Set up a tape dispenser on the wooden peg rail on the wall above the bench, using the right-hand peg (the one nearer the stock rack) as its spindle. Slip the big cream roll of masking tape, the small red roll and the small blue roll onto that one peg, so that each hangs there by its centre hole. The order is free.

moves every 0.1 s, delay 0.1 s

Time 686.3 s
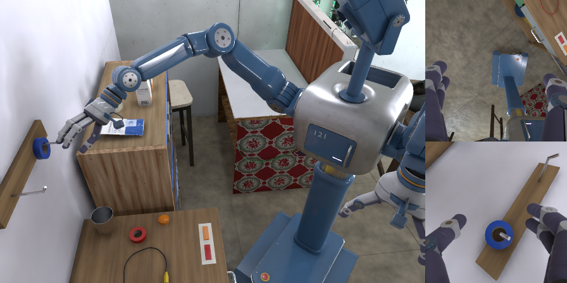C541 R410646411443555439486421441083t500450645i512549647m488549647e512603499 L586632334500600500422500563126t500575645i512426647m488426647e640583401

R516525495500513484500
R514529496500514485500
R512531498499514486500
R511534500499514486500
R510535503499514486500
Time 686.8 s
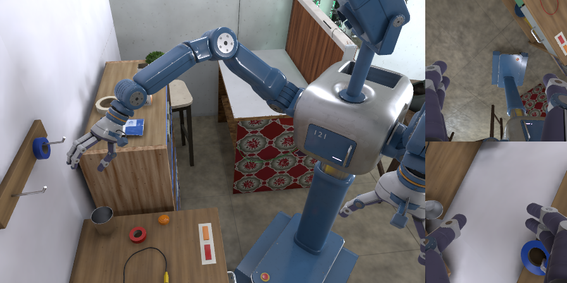C541 R416661406447570452452428449083t500450645i512549647m488549647e513603490 L586632334500600500422500563126t500575645i512426647m488426647e640583401

R510536505499514486500
R509537507499514487500
R509538509499514487500
R509537510499514487500
R509538510499514487500
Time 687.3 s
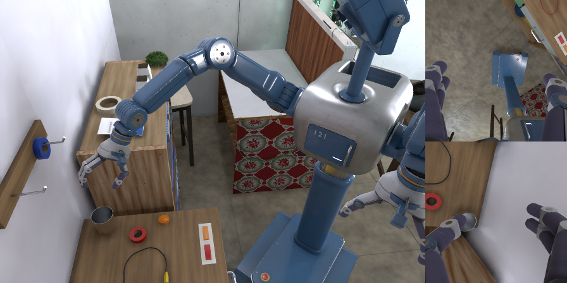C541 R420681407455581462426443465083t500450645i512549647m488549647e511607483 L586632334500600500422500563126t500575645i512426647m488426647e640583401

R509539511499515487500
R510539512499515487500
R510539513500515488500
R511539513500515488500
R512539512499515488500
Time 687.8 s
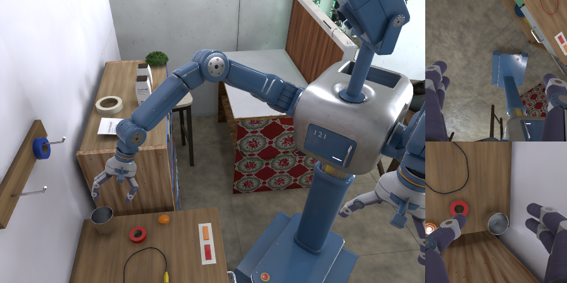C541 R425702411467590471408462487083t500450645i512549647m488549647e507614478 L586632334500600500422500563126t500575645i512426647m488426647e640583401

R512539511499515489500
R512540511500516489500
R512539511500516489500
R513539510500516489500
R513539509500516489500
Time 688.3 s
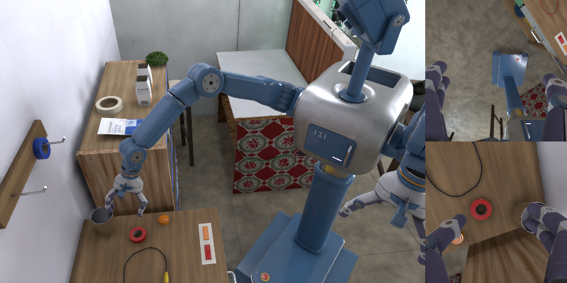C541 R430722414478595477403481511083t500450645i512549647m488549647e503624473 L586632334500600500422500563126t500575645i512426647m488426647e640583401

R512537508500515490500
R510534508499514491500
R508526507499511493500
R506517507500507495500
R503507506500504498500
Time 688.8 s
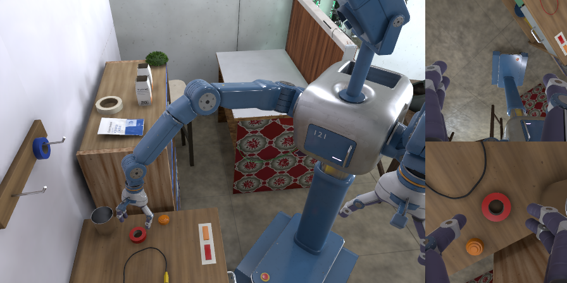C541 R435741417491598480407498536083t500450645i512549647m488549647e500637468 L586632334500600500422500563126t500575645i512426647m488426647e640583401

hold
hold
hold
hold
hold
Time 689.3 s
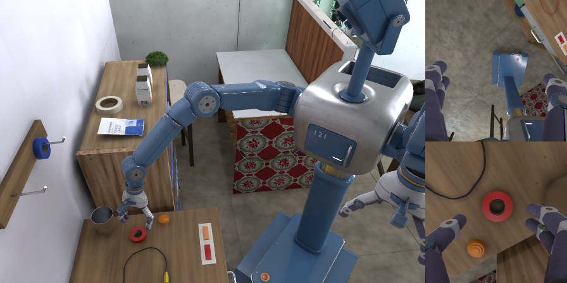C541 R435743417492598480408500538083t500450645i512549647m488549647e500639467 L586632334500600500422500563126t500575645i512426647m488426647e640583401

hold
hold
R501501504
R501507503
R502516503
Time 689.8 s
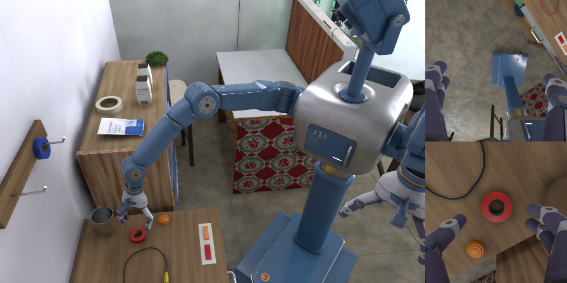C541 R435744417492598480408500538083t500450645i512549647m488549647e500639467 L586632334500600500422500563126t500575645i512426647m488426647e640583401

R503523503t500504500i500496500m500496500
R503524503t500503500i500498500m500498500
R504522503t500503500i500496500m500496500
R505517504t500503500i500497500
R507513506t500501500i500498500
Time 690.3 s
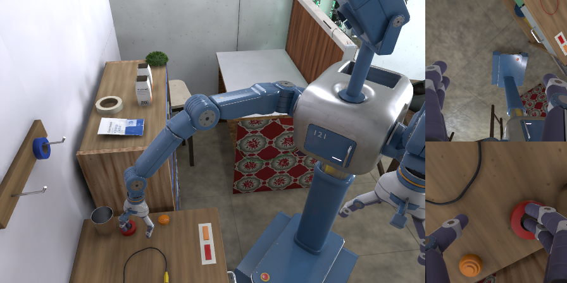C541 R434756416492598480408500538076t500453645i512546647m488546647e500649464 L586632334500600500422500563126t500575645i512426647m488426647e640583401

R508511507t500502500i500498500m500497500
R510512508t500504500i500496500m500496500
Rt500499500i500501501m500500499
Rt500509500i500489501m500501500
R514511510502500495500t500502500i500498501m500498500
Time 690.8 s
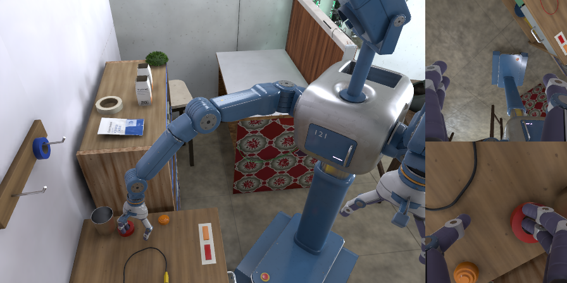C541 R432757415488597479408497539071t500455645i512543646m488544646e500652463 L587632334500600500422500563126t500575645i512426647m488426647e640583401

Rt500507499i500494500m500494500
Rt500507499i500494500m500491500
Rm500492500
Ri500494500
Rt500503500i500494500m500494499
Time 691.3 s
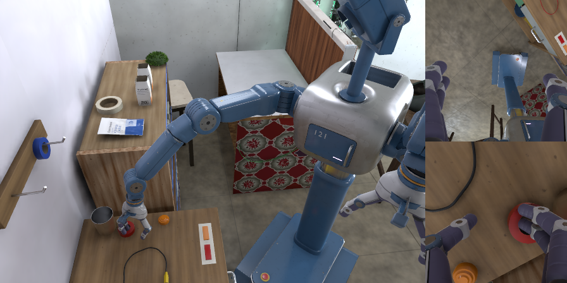C541 R432757414488597479408497538055t500466645i512537646m488538647e500652462 L586632334500600500422500563126t500575645i512426647m488426647e640583401

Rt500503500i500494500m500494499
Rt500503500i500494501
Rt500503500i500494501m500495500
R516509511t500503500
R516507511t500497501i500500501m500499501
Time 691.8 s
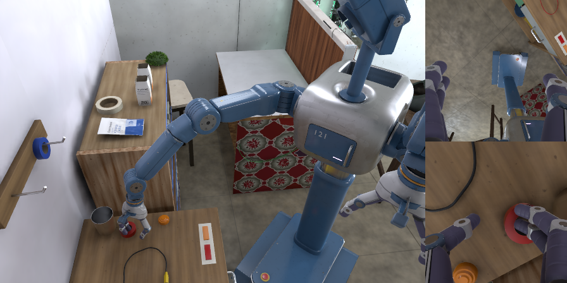C541 R432757414489597479408497538045t500470645i512532646m488532646e500652462 L586632334500600500422500563126t500575645i512426647m488426647e640583401

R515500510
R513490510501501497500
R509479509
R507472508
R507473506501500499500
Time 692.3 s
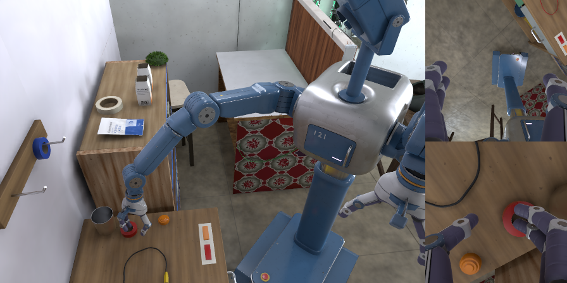C541 R433750415490597479408499539048t500467646i512532647m488532647e499646464 L586632334500600500422500563126t500575645i512426647m488426647e640583401

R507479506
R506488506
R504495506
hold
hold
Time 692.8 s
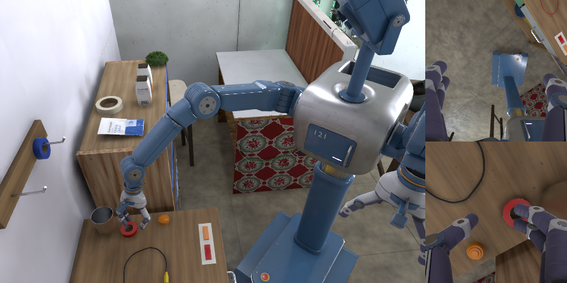C541 R434742415491597479408500538049t500467646i512532647m488532647e500639467 L586632334500600500422500563126t500575645i512426647m488426647e640583401

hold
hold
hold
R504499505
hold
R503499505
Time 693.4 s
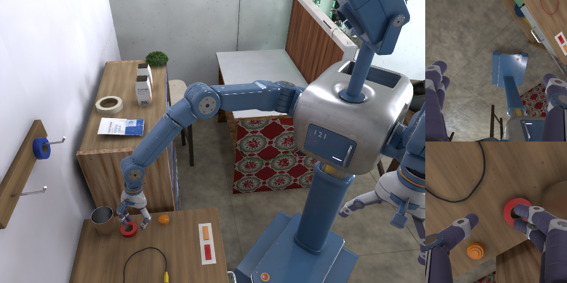C541 R434743415491597479408500538049t500467646i512532647m488532647e500639467 L586632334500600500422500563126t500575645i512426647m488426647e640583401

hold
hold
R502498505501503500500t500494500i500506500m500506500
R501497506501507500500t500483500i500517500m500517500
R500497507501511500500
R500497508501514500500
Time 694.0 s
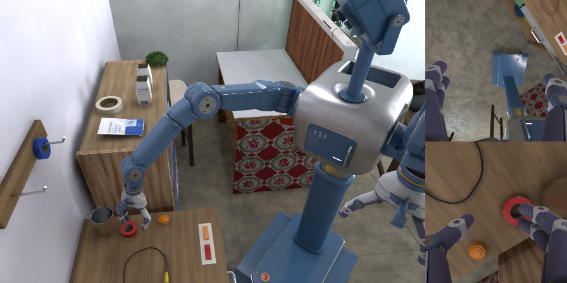C541 R434742416490598480410500544068t500456646i512542647m488542647e500639466 L586632334500600500422500563126t500575645i512426647m488426647e640583401

R499496508501517500500
R499495508501518500500
R499495508501519500500
R500496509501519500500
R501496509501519500500
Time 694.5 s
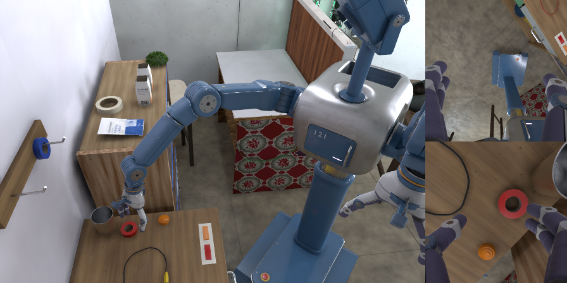C541 R432741418486598485427500569082t500450646i512549647m488549647e500638466 L586632334500600500422500563126t500575645i512426647m488426647e640583401

R501496509501519500500
R499496509501519500500
R498496510501518500500
R495497509500518501500
R493498509500518502500
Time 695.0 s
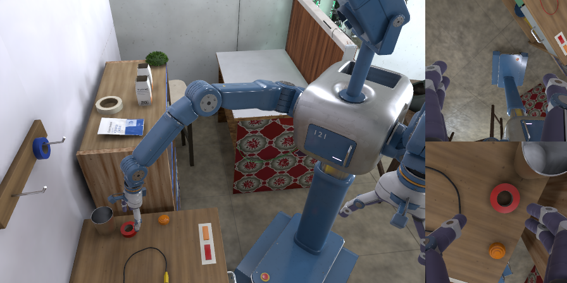C541 R431740420483598491453500588082t500450646i512549647m488549647e501637466 L586632334500600500422500563126t500575645i512426647m488426647e640583401

R493501509501518502500
R495505508501517501500
R498506507501513501500
R501505507501508501500
R503503507
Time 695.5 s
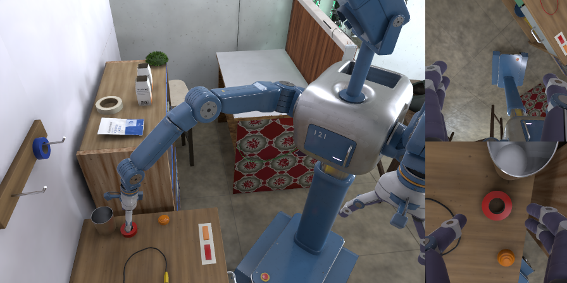C541 R426743422479598496478499598082t500450646i512549647m488549647e501641464 L586632334500600500422500563126t500575645i512426647m488426647e640583401

R505501506500502500500
R506500506
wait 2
R507501507
R507504507
R507508508
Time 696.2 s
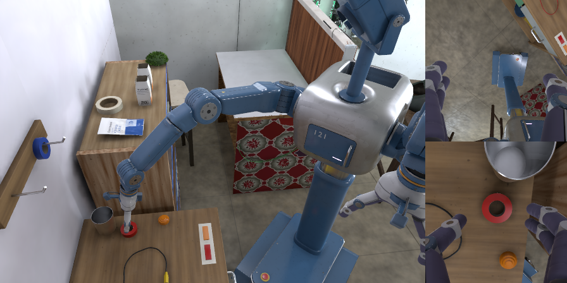C541 R425743421478598496481500598082t500450646i512549647m488549647e501642463 L586632334500600500422500563126t500575645i512426647m488426647e640583401

R507515508
R507523508502500499500
R508528508t500504500i500499500m500499500
R510528508t500508500i500495500m500496500
R511523509t500503500i500498500m500499500
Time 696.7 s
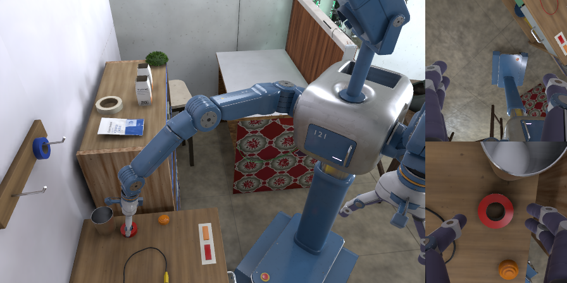C541 R425751422479598497480499598081t500450646i512549647m488549647e500650462 L586632334500600500422500563126t500575645i512426647m488426647e640583401

R511518509t500506500i500495500m500496500
R512514509501500498500t500499500i500499500m500498500
R512510510t500501500i500496500m500496500
R513507510t500497500i500501500m500500499
Ri500501500
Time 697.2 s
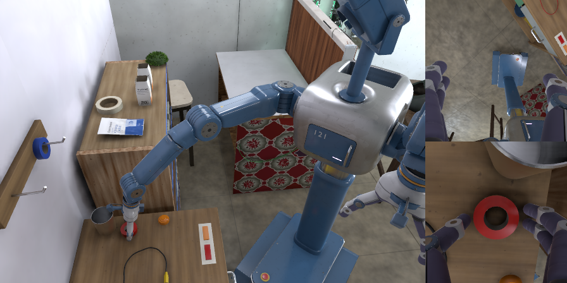C541 R425759422479598496480499598072t500456646i512544647m488545647e501658460 L586632334500600500422500563126t500575645i512426647m488426647e640583401

Ri500501500m500501500
Rt500506500i500494500m500494500
Rt500512500i500488500m500488501
R514505511m500489500
Rt500503500i500497500m500497500
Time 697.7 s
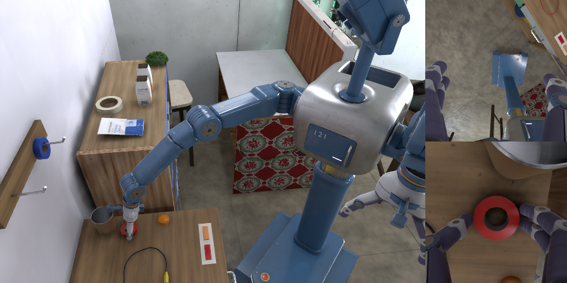C541 R425759421478598496480499598058t500462646i512537647m488537647e501658460 L586632334500600500422500563126t500575645i512426647m488426647e640583401

Rt500507498i500494499m500494499
Rt500513497i500491498m500490498
Ri500490498
R514501510t500514497i500489498m500488498
R514497510
R513489509
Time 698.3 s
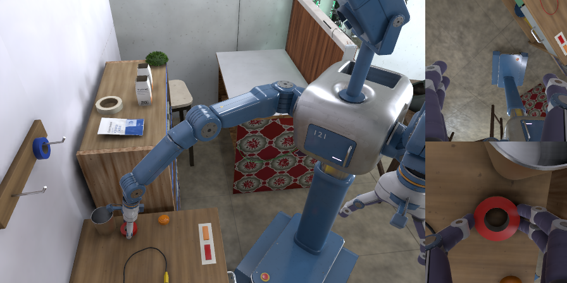C541 R425759421478598496480499598053t500465645i512535646m488535646e501657460 L586632334500600500422500563126t500575645i512426647m488426647e640583401

R513482509501501499500
R514475508
R515472507
R514477506501500499500
R512484506
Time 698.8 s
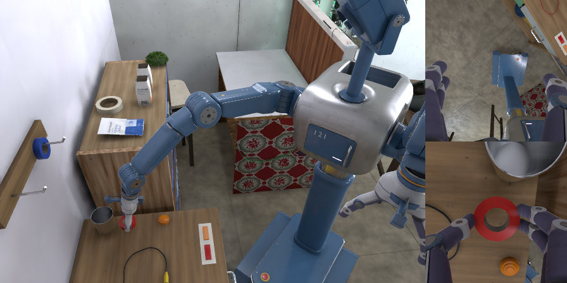C541 R425747421478597496480500598053t500465645i512535646m488535646e501645462 L586632334500600500422500563126t500575645i512426647m488426647e640583401

R509494507
hold
R505500506
hold
hold
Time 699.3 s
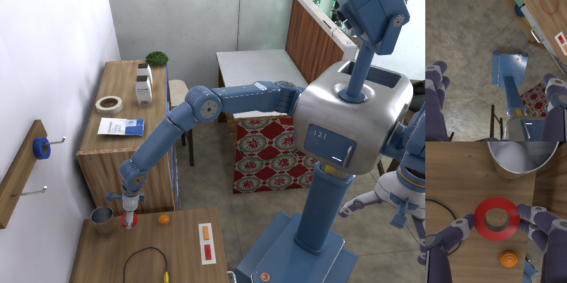C541 R427743421478597496480500598053t500465645i512535646m488535646e501641464 L586632334500600500422500563126t500575645i512426647m488426647e640583401

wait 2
R504499506
hold
R504498506
R504498506
hold
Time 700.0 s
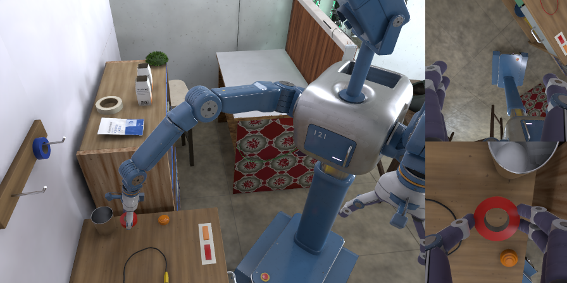C541 R427743421478597496480500598053t500465645i512535646m488535646e501640464 L586632334500600500422500563126t500575645i512426647m488426647e640583401

R504498505500500500500
R503494504497499500500
R503489501493497501500
R503485497490496502500
R501482493488495504500
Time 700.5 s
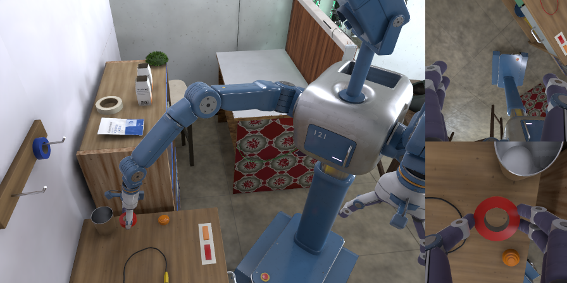C541 R427740419478597488476507597053t500465645i512535646m488535646e501638466 L586632334500600500422500563126t500575645i512426647m488426647e640583401

R499480490487495507500
R497480488487497510500
R496480487488499513500
R496480488489500514500
R497479489490501514500
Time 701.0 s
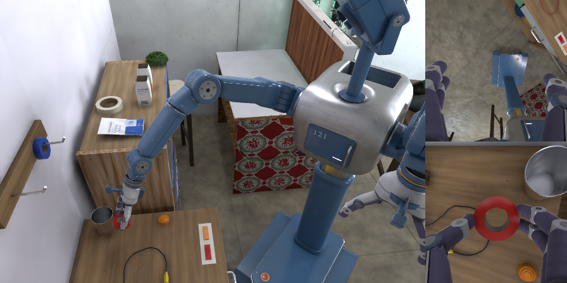C541 R425731410465587465467524591053t500465645i512535646m488535646e501630472 L586632334500600500422500563126t500575645i512426647m488426647e640583401

R499476490490501515500
R502471491490502516500
R501470492491503516500
R500468494492503516500
R501462495492503516500
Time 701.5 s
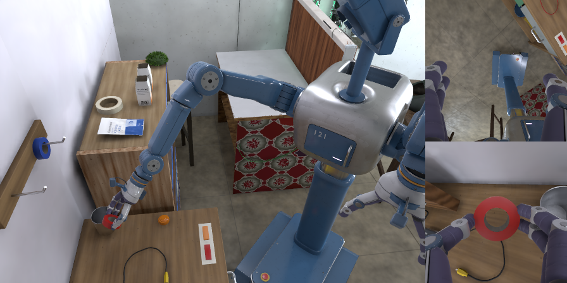C541 R422721404445568452462530588053t500465645i512535646m488535646e502624475 L586632334500600500422500563126t500575645i512426647m488426647e640583401

R501458497493503516500
R500454500494504516500
R499450503495505516500
R499449507498507515500
R499448510501508514500
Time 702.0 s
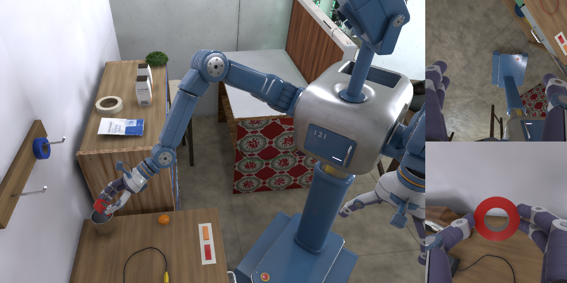C541 R421696402424542451460529587053t500465645i512535646m488535646e506615478 L586632334500600500422500563126t500575645i512426647m488426647e640583401

R500447512503509512500
R500447514504509511500
R499447515505510511500
R499449515506511510500
R497447515507511510500
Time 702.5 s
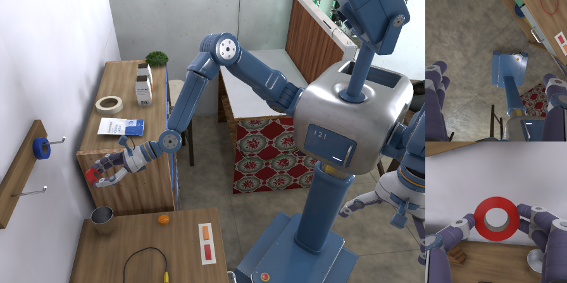C541 R420668407410526466469516594053t500465645i512535646m488535646e514603482 L586632334500600500422500563126t500575645i512426647m488426647e640583401

R495449514506511509500
R491451513505511509500
R488454512505510510500
R487462510504508509500
R489474508503505506500
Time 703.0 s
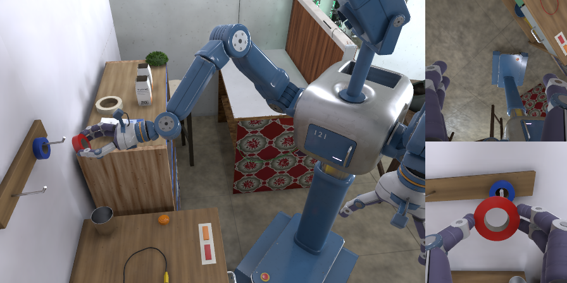C541 R415643413402513485485502599053t500465645i512535646m488535646e522596481 L586632334500600500422500563126t500575645i512426647m488426647e640583401

R493485507501504504500
R497494505500502502500
hold
hold
R502499504
R501500504
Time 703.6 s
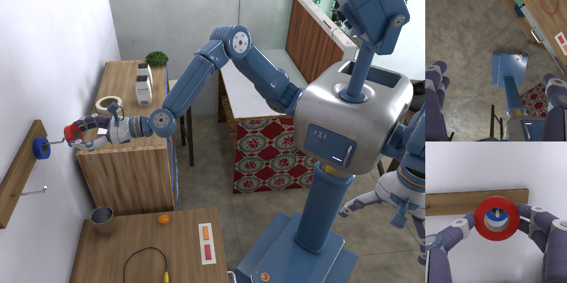C541 R412637413401508489489500599053t500465645i512535646m488535646e522596479 L586632334500600500422500563126t500575645i512426647m488426647e640583401

R498500504
R495502504501500499500
R491504504
R489505504
R488505504500501500500
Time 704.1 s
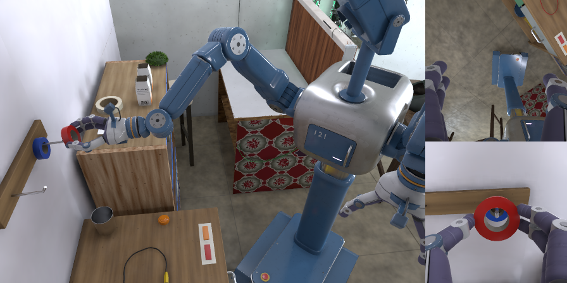C541 R409639414401509489489500599053t500465645i512535646m488535646e521598479 L586632334500600500422500563126t500575645i512426647m488426647e640583401

R488505503500501502500
R488506503500501504500
R487506503499501508500
R486506503499501512500
R485508503499500514500
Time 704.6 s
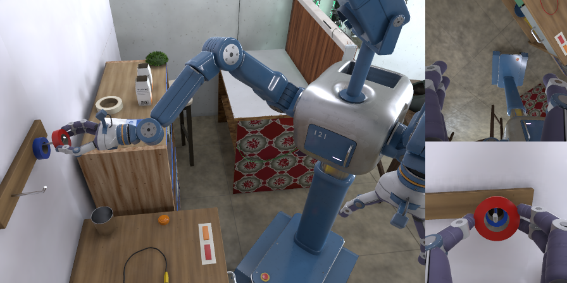C541 R402642413401501490490500599053t500465645i512535646m488535646e516603476 L586632334500600500422500563126t500575645i512426647m488426647e640583401

R484508503499500513500
R485507503499500509500
R489506502500500505500
R495505503
R499503504
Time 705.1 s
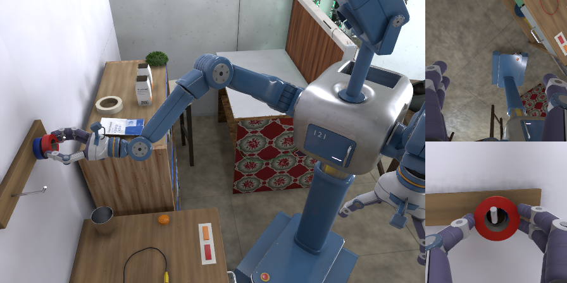C541 R394646412402485489489500599053t500465645i512535646m488535646e509615470 L586632334500600500422500563126t500575645i512426647m488426647e640583401

R501501505
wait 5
R502500505
hold
hold
Rt500510499i500492499m500491499
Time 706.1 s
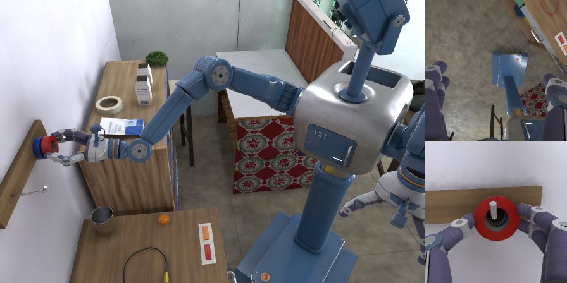C541 R394647412402485489489500599053t500464645i512535646m488535646e509616469 L586632334500600500422500563126t500575645i512426647m488426647e640583401

Rt500503500i500497500m500497500
Rt500499500i500501500m500501500
Rt500497500i500503500m500503500
Rt500496500i500505500m500505500
Rt500492500i500509500m500509500
Ri500507500m500507500
Rt500496500m500504500
hold
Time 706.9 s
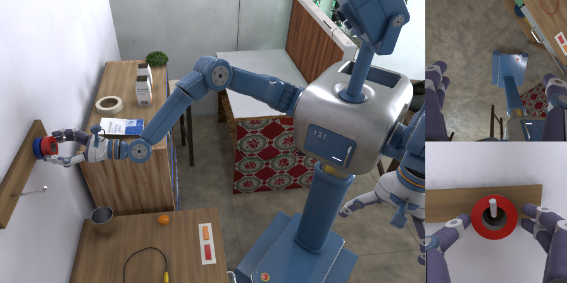C541 R394648412402485489489500599071t500455645i512543646m488543647e509616469 L586632334500600500422500563126t500575645i512426647m488426647e640583401

hold
Rt500495500i500505500m500505500
R505499505
R510500505
R519501505
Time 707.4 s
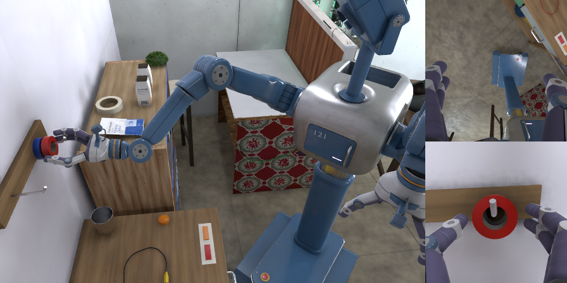C541 R395648412402485489489500599079t500451646i512548646m488548647e509616469 L586632334500600500422500563126t500575645i512426647m488426647e640583401

R527502506t500495500i500505500m500505500
R532502510499502498500t500483500i500517500m500517500
R533502515499503495500t500476500i500520501m500520501
R525503524499506491500
R514503535498509488500i500511499m500511499
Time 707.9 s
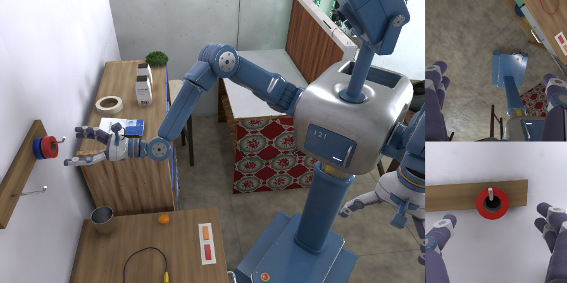C541 R409650416401490491491501600118t500431646i512566647m488566647e513608473 L586632334500600500422500563126t500575645i512426647m488426647e640583401

R502504543497510486500t500496499
R495504549497511484500t500499500
R489505554497511483500
R487505557497511484500i500501500
R486505559497511484500
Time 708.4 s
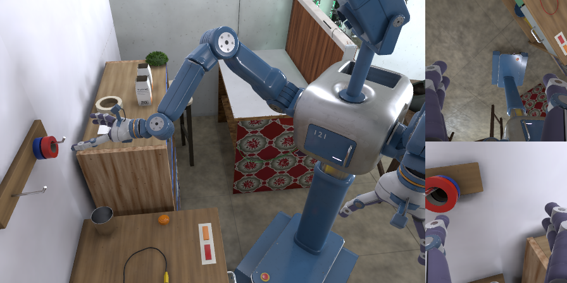C541 R407653438402517508509506599126t500425645i512573646m488573646e514602489 L586632334500600500422500563126t500575645i512426647m488426647e640583401

R485505560497511485500
R486505560497510485500
R487506559497510485500
R488506560497510486500
R490506560497509486500
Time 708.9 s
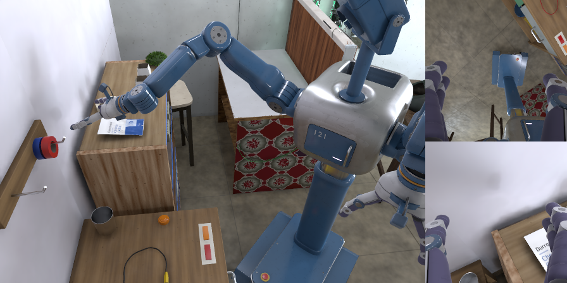C541 R399657467413543522528506596126t500425646i512574646m488573646e510608510 L586632334500600500422500563126t500575645i512426647m488426647e640583401

R492505561497509486500
R494506562497509486500
R497506561497508487500
R499506560497507487500
R500508561497507487500
